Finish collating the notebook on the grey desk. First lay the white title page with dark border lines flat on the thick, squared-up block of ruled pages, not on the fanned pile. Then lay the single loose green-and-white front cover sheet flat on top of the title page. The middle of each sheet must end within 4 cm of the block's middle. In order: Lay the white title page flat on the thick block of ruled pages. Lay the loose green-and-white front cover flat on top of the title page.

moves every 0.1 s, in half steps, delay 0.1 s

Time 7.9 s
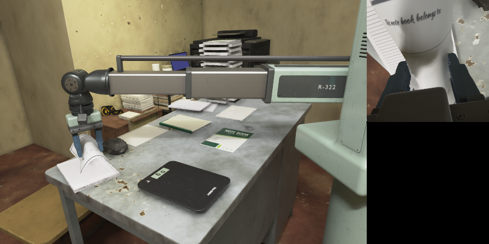C521 R421598434500600501584499554055e447541434

R477538488499486502500
R489532494500494500539
R497518498
R498506499
hold
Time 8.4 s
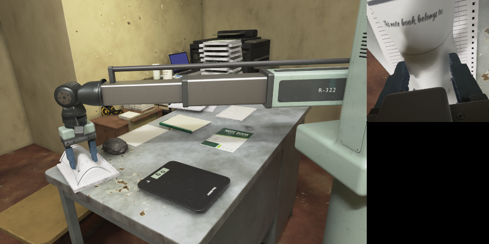C521 R416605432500600500579500562063e441548431

hold
hold
hold
hold
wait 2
R506484502
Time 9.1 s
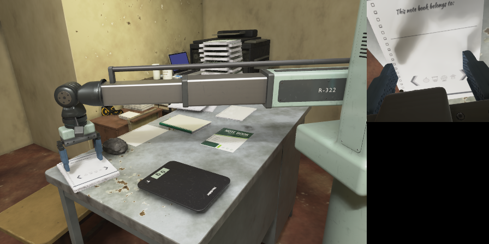C521 R416605432500600500579500561094e441548431

R512466507500502500491
R529456514501508498500
R546458525501516496460
R568466536501522496460
R584474545504526495460
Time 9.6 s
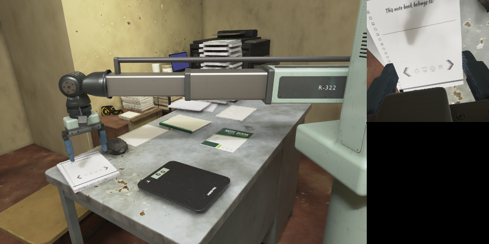C521 R422597435501600501582499557088e446541434

R593486550504528495460
R597494550502530494460
R596500549502530494460
R596502549503532492460
R597502550503532492464
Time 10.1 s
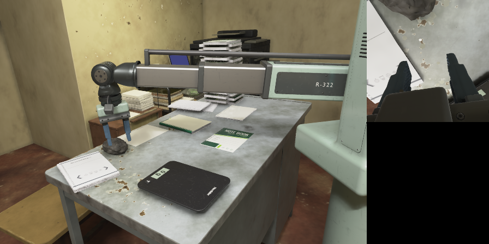C521 R446594448506600502594494534048e467538444

R596504552502530494500
R597506550502530494500
R597506550500530493500
R597506548500530493500
R595508546500530493500
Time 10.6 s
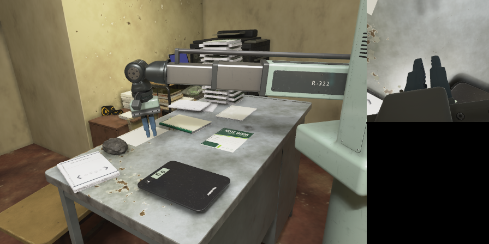C521 R471595461512599501599488506012e489539456

R596508549499530494500
R594508548499530494500
R596508549500530493500
R594508548500528493500
R596508549499530494500
